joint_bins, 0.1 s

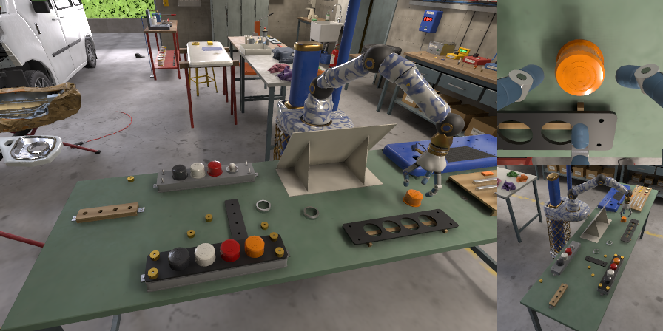R joints -9 50 19 77 -18 56 -28, 587 197 81, 1 -1 -100, 50 87 -1, 72, tips 0 -44 146, 37 22 146, -38 22 147. Torso joints 585. Base. Camera 1221 -598 700, -81 17 -57, 20 98 1

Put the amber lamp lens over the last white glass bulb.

127 131 127 129 127 125 128 128 128 128 128 128 128 128 128 128 128 128 128 128 128
